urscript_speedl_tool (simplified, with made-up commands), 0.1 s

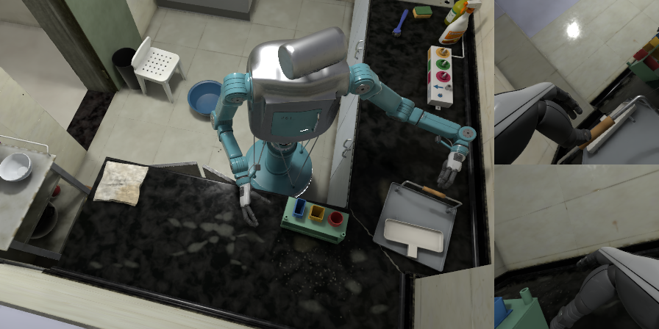R 48 1314 373, 71 47 -53, -48 -23 -85, 96, tips 15 -12 123, 21 106 124, 4 106 125. L 803 1289 494, -29 75 -60, 32 67 67, 32, tips 15 -23 125, 21 -70 126, 4 -71 125. Base. Camera 1449, -1 91 41, 100 1 0

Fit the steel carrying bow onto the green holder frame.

right: speedl(in_tool([0.000, 0.000, 0.000, 0.00, 0.00, 0.00]), a=5)
right: rq_move(0)
right: set_thumb([0.000, 0.000, 0.000])
right: set_index([0.000, 0.000, 0.000])
right: set_middle([0.000, 0.000, 0.000])
left: speedl(in_tool([0.007, 0.016, 0.105, 0.00, 0.00, 0.00]), a=5)
left: rq_move(169)
left: set_thumb([0.000, 0.000, 0.000])
left: set_index([0.000, 0.000, 0.000])
left: set_middle([0.000, 0.000, 0.000])
set_base([0.000, 0.000, 0.00])
